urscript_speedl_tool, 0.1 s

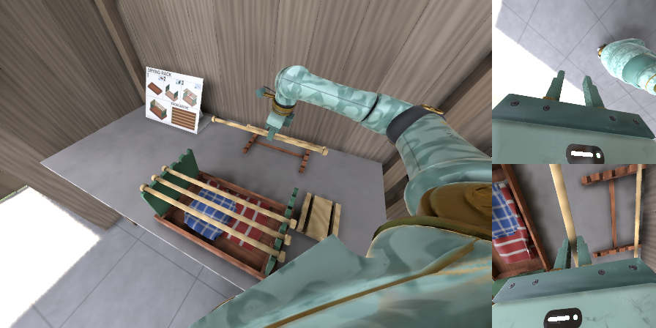R 93 381 489, -14 97 19, 44 -11 89, 13. L -579 357 -65, 0 100 -1, 100 0 5, 36. Base. Head -28 48. Camera 611, 0 74 67, 100 0 0

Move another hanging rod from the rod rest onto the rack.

speedl(in_tool([0.025, -0.235, 0.009, 0.29, -0.02, 0.11]), a=5) # right
rq_move(255) # right
speedl(in_tool([0.000, 0.000, 0.000, 0.00, 0.00, 0.00]), a=5) # left
rq_move(172) # left
set_base([0.000, 0.000, 0.00])
set_head([0.00, 0.00])
